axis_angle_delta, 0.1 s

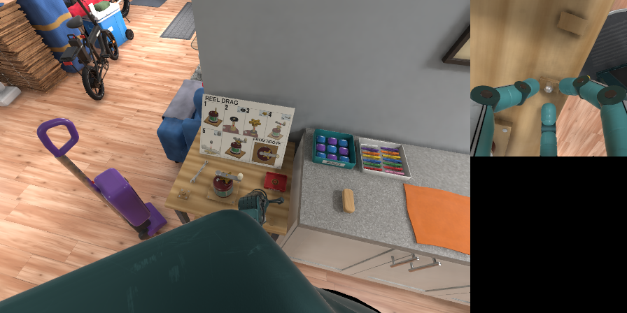R 266 337 36, 0 0 -100, -76 -65 0, 27, tips 0 -21 153, 20 11 152, -19 11 153. Base. Head 66 54. Camera 60 67 898, 24 54 -81, 91 -41 0

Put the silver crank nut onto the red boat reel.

position: 0.0 0.0 -1.1; rotation: 0.91 -0.41 -0.09 0.1; gripper: 1.5; thumb: 0.0 0.7 -0.3; index: -0.7 -0.4 -0.3; middle: 0.8 -0.5 -0.4
